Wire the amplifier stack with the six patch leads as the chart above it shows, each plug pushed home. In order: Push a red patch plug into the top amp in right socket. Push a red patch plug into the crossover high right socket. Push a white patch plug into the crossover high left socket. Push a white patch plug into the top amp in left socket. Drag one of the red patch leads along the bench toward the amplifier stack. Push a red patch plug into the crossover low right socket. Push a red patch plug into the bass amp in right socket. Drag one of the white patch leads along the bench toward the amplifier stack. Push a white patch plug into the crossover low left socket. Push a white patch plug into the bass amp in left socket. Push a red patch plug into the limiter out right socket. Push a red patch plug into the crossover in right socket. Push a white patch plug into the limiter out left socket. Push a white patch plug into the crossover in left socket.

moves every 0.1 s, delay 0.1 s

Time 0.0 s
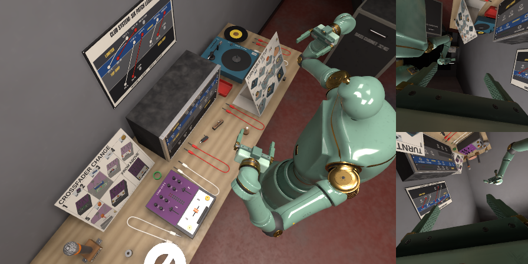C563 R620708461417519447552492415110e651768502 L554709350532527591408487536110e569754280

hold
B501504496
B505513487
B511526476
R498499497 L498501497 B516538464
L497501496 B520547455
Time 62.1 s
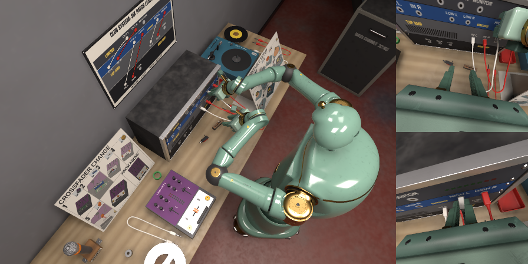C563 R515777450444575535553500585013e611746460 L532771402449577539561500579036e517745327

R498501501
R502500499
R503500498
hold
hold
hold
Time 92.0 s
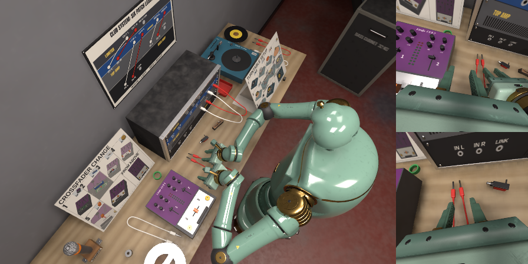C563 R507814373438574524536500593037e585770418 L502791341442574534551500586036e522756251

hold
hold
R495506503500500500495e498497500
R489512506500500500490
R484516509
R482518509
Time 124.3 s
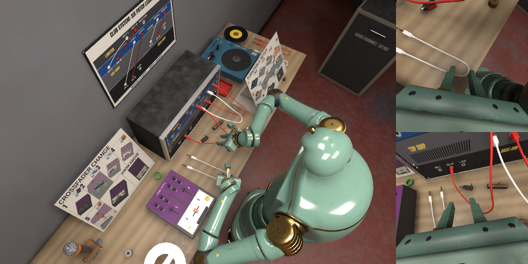C563 R523795383443576532548499588036e591762426 L534808344505584554599500490035e506769247

R471526472500496502500 L482491495502482500500
R470527475500496502500 L481490495503482500500
R471528479500497501500 L481490494503482500500
R477524489500498501500 L482491494503482501500
R484518498500498501500 L481491494503482501500
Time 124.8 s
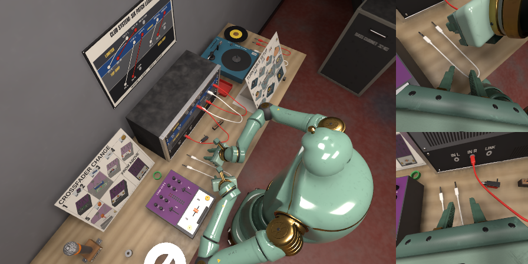C563 R507811370440575529544500590036e583769413 L522803340484581556596500527035e507767243

R492509502 L482490494502482501500
R497503501 L481490494502482501500
L481490494503482501500
L481491493502482502500
L482490492502482502500
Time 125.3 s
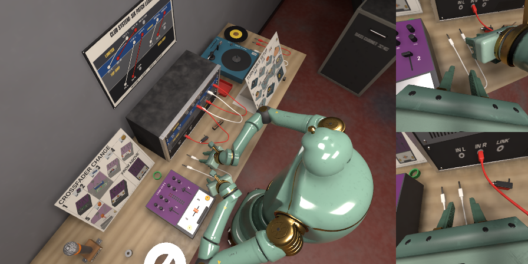C563 R504814370439574529543500591036e583769412 L512798337464579551582500557035e506767243

L482490493502482502500
L481490492502482502500
L482491492502482502500
L482491492502482502500e495496509
L483491493501483502500
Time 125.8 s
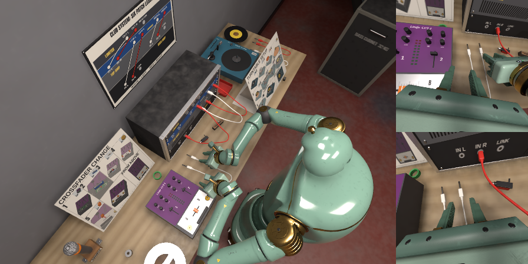C563 R504814370439574528542500591036e583769412 L503794333449576540562500579035e505766246

L485492494501486501500
L490494495501489501500
L495497497
L498499499500498500500
L500499500
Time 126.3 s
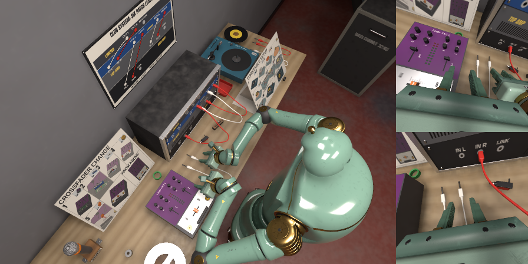C563 R504814371439574528543500591036e582769412 L497791330440574530545500589035e504765249

hold
hold
R495506502
R489512504e496499496
R484518505e495499493
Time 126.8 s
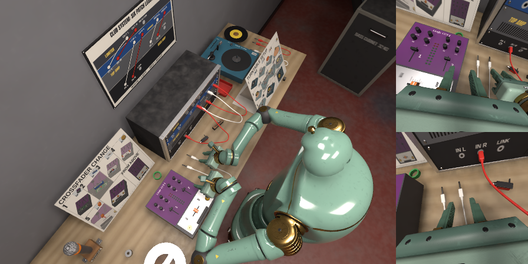C563 R503816371440574529543500590036e582769411 L497790330440574530545500589035e503765249

R482519506
R484517506
R488512505
R492508504
R496506503
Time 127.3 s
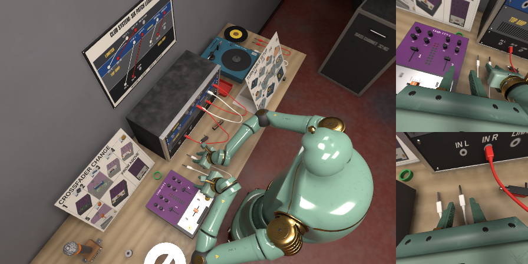C563 R495824374440574529543500590036e580770407 L497791330440574530545500589035e504765249

R497505501
R498505500
R499504500
R499503501
hold
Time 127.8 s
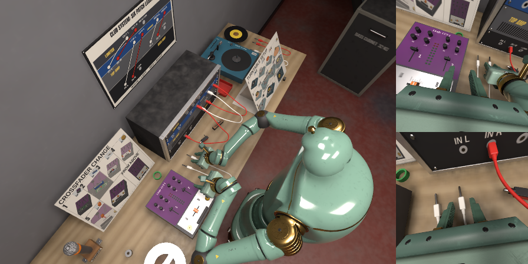C563 R493827375439574528543500590036e580771406 L497790330440574530545500589035e504765249

R500502501
hold
R500502501500501500464
hold
hold
hold
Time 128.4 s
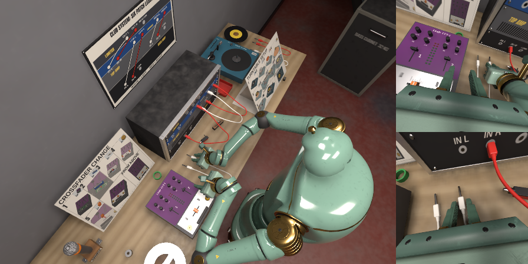C563 R493827375439574529543500590013e580771406 L497791330440574530545500589035e504765249

hold
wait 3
R504490501
R510478501e503491513
R515467501e504487517
R519463502e506487518 L501500501
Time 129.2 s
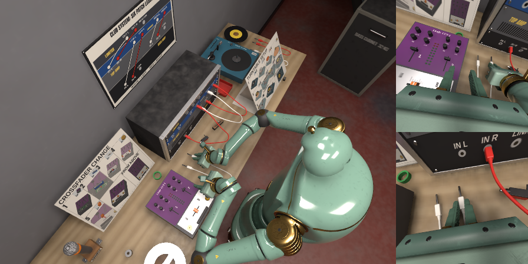C563 R497819375439574529543500590013e581768410 L497791330440574530545500589035e504765249

R522461505500499500500e509487521 L503505508500497501500
R525463509e512487524 L505511518500495500500
R529466516500499499500e517486527 L507517529500492500500
R532469521500499499500e522486529 L508521535500490500500
R534472525500498500500e528485531 L510523537500489501500
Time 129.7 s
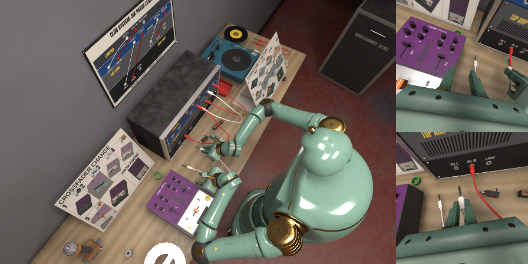C563 R509802380439574527541500591013e589761424 L499796339438575524537500593035e505772265

R536475528501498500500 L510524537500489501500
R536477529501498500500 L508525536500490500500
R535479528500497499500 L504525532501492500500
R529482523 L497522522501495500500
R522486517500499500500 L492518511
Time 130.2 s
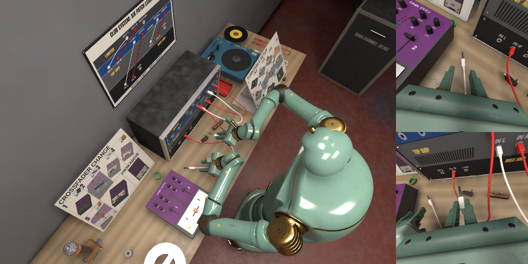C563 R527790395438574524537500593013e608754439 L502810358434574512519500598035e512779286

R512492509 L493510503
L497503500501500500500
hold
L500499500
hold
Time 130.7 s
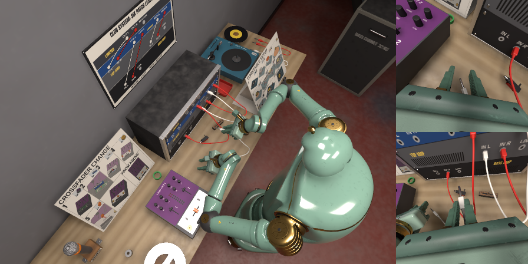C563 R531787398437574524536500593013e612753441 L499814360434574512518500598035e512779286

hold
hold
hold
R502499501500495500500 L510500502500498500500e504503508
R504499503501491500500 L521500505500496500500e512509516
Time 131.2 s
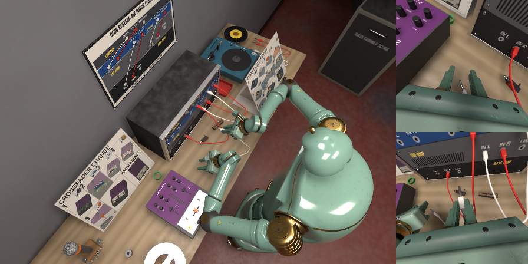C563 R531787398437574524536500593013e613753441 L500814360434574512518500598035e512779287

R506500506500488500500 L532500508500494500500e525521522
R506501506500486500500 L537500509500493500500e538529524
R505500504500489500500 L531500507500494500500e538527519
R503499502500493500500 L524499509501496501500e547531514
R502500501500496500500 L519499506501496501500e567540509
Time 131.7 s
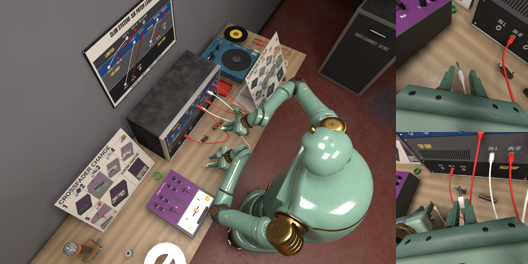C563 R534788401434574511516500599013e623752444 L515814364434575505508500600035e530793297

R502500502500496500500 L517500501499495500500e564532507
L518501500499495501500e544515508
L519500503500496501500
L514500503
L507499502500499501500
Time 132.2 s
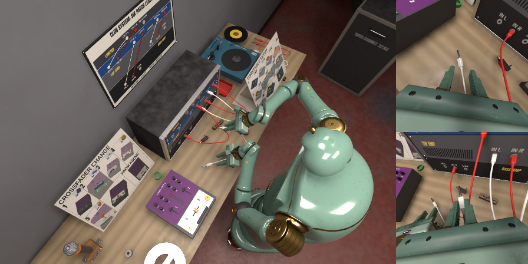C563 R534788401434574507511500599013e625751445 L525814366433575500500500600035e553802301

hold
hold
hold
L492507498500501500500
L484514497500503500500e478499488
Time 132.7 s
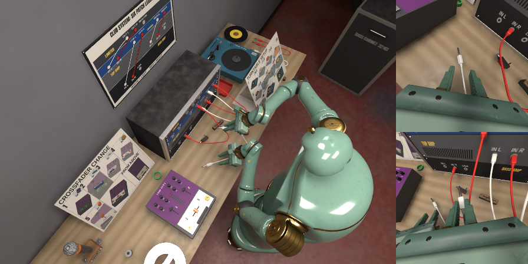C563 R534788401434574507511500599013e625751445 L526815366433574500500500600035e552802301

L476520496500504500500e474498484
L473521497500504500500e471495484
L476518498
L481513499
L490506500500501499500
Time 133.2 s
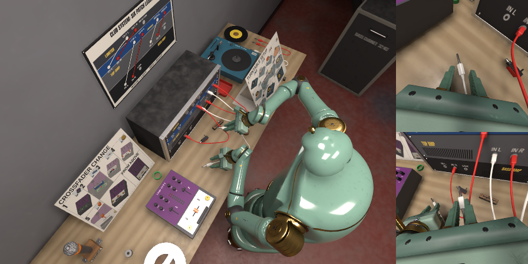C563 R534788401434574508511500599013e625751445 L513825365433574503504500600035e539799294

L497501500
hold
hold
L500501500
L499504500
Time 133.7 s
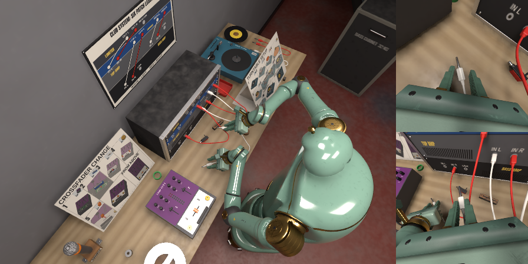C563 R534788401434574508511500599013e625751445 L512826365433574503505500600035e538799294

L499505500
L500505500
L501505499
L500500500
L501500500
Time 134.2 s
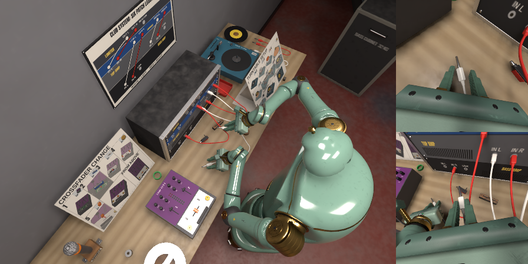C563 R534788401434574508511500599013e625751445 L511827365433574503505500600035e537798294

hold
hold
hold
hold
L500500499500500500465
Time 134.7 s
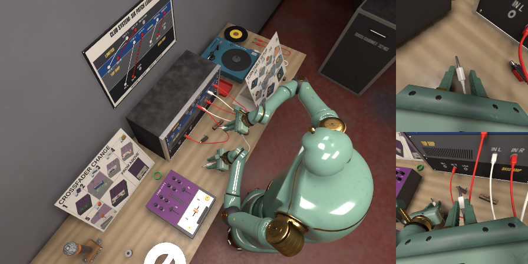C563 R534788401434574508511500599013e625751445 L511827365433574503505500600035e537799294

hold
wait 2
L501500500
hold
hold
R498497499500505500500 L501488501500501500500
